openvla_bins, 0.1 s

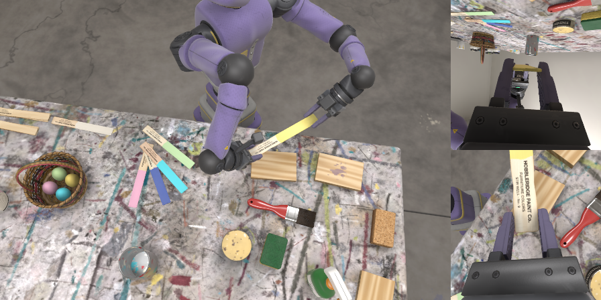R 82 5 969, 65 -13 74, 52 80 -31, 28. L 255 -90 1007, -65 60 46, 51 80 -32, 28. Camera 1113, -1 -37 -93

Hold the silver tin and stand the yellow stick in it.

128 128 128 128 128 128 165 128 128 128 128 128 128 1
